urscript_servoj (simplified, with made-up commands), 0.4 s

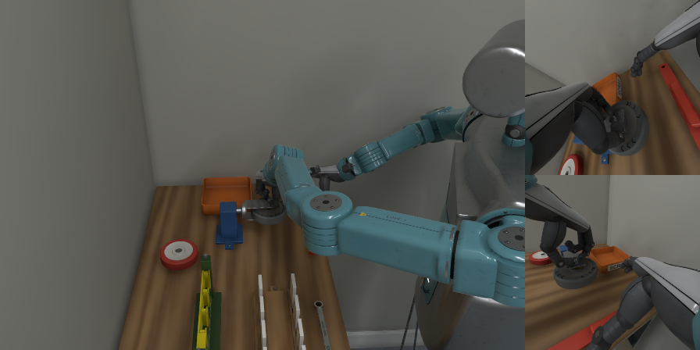R joints 32 63 -52 129 12 -58 112, 470 -220 960, 32 50 -80, 87 -48 5, 96, tips 15 -36 107, 21 130 107, 4 130 108. L joints 86 -8 -92 56 66 -50 28, 553 -151 984, 0 0 -100, -73 69 0, 5, tips 17 -32 107, 18 -61 108, 7 -43 74. Torso joints 358. Base. Camera 246 848 1745, 26 -80 -54, -95 -31 0
right: servoj([0.5535, 1.0930, -0.9100, 2.2475, 0.2170, -1.0145, 1.9463])
right: rq_move(0)
right: set_thumb([0.015, -0.036, 0.107])
right: set_index([0.021, 0.130, 0.107])
right: set_middle([0.004, 0.130, 0.108])
left: servoj([1.5040, -0.1417, -1.6117, 0.9799, 1.1589, -0.8801, 0.4940])
left: rq_move(240)
left: set_thumb([0.017, -0.032, 0.107])
left: set_index([0.018, -0.061, 0.108])
left: set_middle([0.007, -0.043, 0.074])
set_torso([0.358])
set_base([0.000, 0.000, 0.0000])

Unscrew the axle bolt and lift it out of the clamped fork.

right: set_thumb([0.014, -0.037, 0.107])
left: servoj([1.5041, -0.0896, -1.6091, 1.0502, 1.1402, -0.8861, 0.5160])
left: rq_move(245)
left: set_thumb([0.018, -0.033, 0.107])
left: set_index([0.017, -0.061, 0.108])
left: set_middle([0.007, -0.044, 0.073])
set_base([0.000, 0.000, 0.0001])
